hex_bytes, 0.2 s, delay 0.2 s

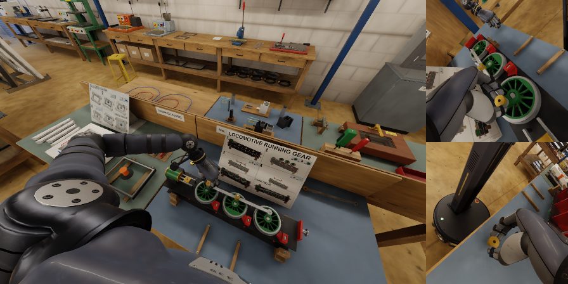R 347 744 -102, 0 100 0, -99 0 11, 17, tips 15 29 124, 24 61 126, 6 60 125, -10 41 58, -21 40 53. L -20 607 294, 0 100 0, -80 0 59, 17, tips 15 -27 125, 24 -59 125, 7 -60 125, -10 -44 56, -22 -42 51. Base. Camera 770, 0 74 67, 100 0 0

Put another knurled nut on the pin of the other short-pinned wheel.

63E87D6627F980F4E5F968008008008008008008008008008008008007FB80C7F1800800800800800800F8F800800800800800800800800800800800800800800800800800800
